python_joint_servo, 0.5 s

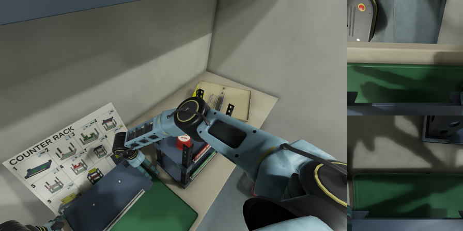R joints 77 7 -124 58 -95 60 40, 527 -114 922, 8 -20 -98, -95 -32 -1, 112, tips 19 -92 115, 19 95 112, -19 78 125, -19 -75 128. L joints 66 54 -111 100 -111 42 73, 406 212 912, 8 -20 -98, 95 32 1, 112, tips 19 92 115, 19 -92 115, -19 -79 125, -19 76 126. Torso joints 909. Base. Head -32 44. Camera 125 -42 1613, 61 -38 -70, -53 -85 0
right.servo_j([1.336, 0.124, -2.159, 1.008, -1.654, 1.050, 0.702])
right.gripper.move(0.112)
right.move_thumb(0.019, -0.092, 0.115)
right.move_index(0.019, 0.095, 0.112)
right.move_middle(-0.019, 0.078, 0.125)
right.move_ring(-0.019, -0.075, 0.128)
left.servo_j([1.157, 0.944, -1.939, 1.747, -1.942, 0.738, 1.279])
left.gripper.move(0.112)
left.move_thumb(0.019, 0.092, 0.115)
left.move_index(0.019, -0.092, 0.115)
left.move_middle(-0.019, -0.079, 0.125)
left.move_ring(-0.019, 0.076, 0.126)
torso.move(0.909)
base.move(0.000, 0.000, 0.000)
head.move(-0.557, 0.770)

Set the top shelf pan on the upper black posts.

right.servo_j([1.599, 0.240, -2.071, 1.322, -1.578, 1.237, 0.780])
right.move_middle(-0.019, 0.080, 0.123)
right.move_ring(-0.019, -0.076, 0.127)
left.servo_j([1.363, 1.132, -1.835, 2.030, -1.801, 0.990, 1.266])
left.move_thumb(0.019, 0.091, 0.116)
left.move_middle(-0.019, -0.082, 0.123)
left.move_ring(-0.019, 0.080, 0.123)
